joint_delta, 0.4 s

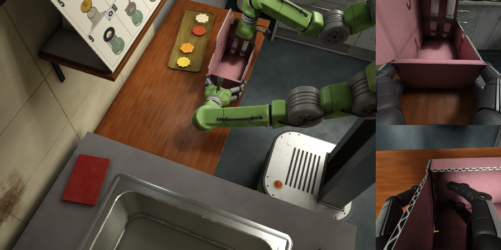R joints -14 -4 41 80 55 -143 -21, 503 -94 866, 11 1 -99, -1 100 1, 29, tips 18 -21 146, 18 23 146, -18 23 147, -18 -21 146. L joints 15 0 49 26 111 -123 23, 504 73 849, 0 -95 -31, -100 0 0, 116, tips 18 68 147, 18 -64 146, -18 -65 147, -18 65 147. Torso joints 708. Base. Camera 342 874 1831, 19 -49 -85, -93 -37 0

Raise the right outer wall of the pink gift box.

R497501498499494499502502t500497501i500500500r500497500 L500501497498503501498485t500481504i500539502m500541501r500459501
